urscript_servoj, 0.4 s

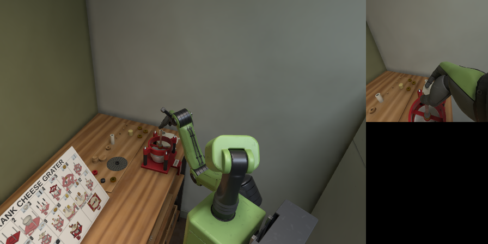R joints 49 21 112 -111 65, 619 -311 1098, 55 21 -81, 45 -89 7, 12, tips 15 28 125, 15 66 125, 6 43 74, -10 41 66. Torso joints 629. Base. Camera -149 451 1849, 53 -64 -56, -73 -68 9
servoj([0.8524, 0.3737, 1.9472, -1.9375, 1.1297])
rq_move(224)
set_thumb([0.015, 0.028, 0.125])
set_index([0.015, 0.066, 0.125])
set_middle([0.006, 0.043, 0.074])
set_ring([-0.010, 0.041, 0.066])
set_torso([0.629])
set_base([0.000, 0.000, 0.0000])

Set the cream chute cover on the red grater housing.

servoj([0.8599, 0.3737, 1.9439, -1.9265, 1.1260])
rq_move(221)
set_thumb([0.015, 0.026, 0.125])
set_index([0.015, 0.068, 0.126])
set_middle([0.006, 0.044, 0.074])
set_ring([-0.010, 0.040, 0.065])
